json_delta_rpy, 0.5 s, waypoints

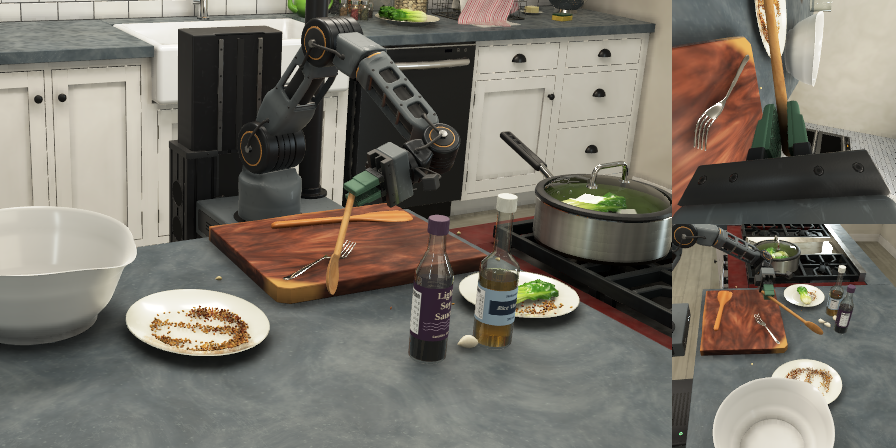R 547 -83 1082, 5 -94 -33, 13 -32 94, 11. Camera 2032 -1020 1638, -81 49 -33, 50 86 5

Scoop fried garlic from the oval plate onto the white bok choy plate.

{"arm": {"position": {"x": 55.4, "y": -95.7, "z": -24.3}, "rotation": {"roll": 0.8, "pitch": -3.8, "yaw": -15.7}, "grip": 0.00}}
